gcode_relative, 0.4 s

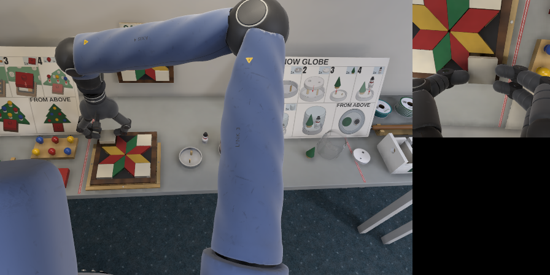R 591 251 52, 0 0 -100, -30 95 0, 41, tips 0 -31 159, 15 32 160, -15 32 160. Base. Camera 78 -155 859, 59 8 -80, 23 -97 7

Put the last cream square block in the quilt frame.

G91 G1 X-0.8 Y0.4 Z-3.2 A0.0 B0.0 C0.0 S25.8
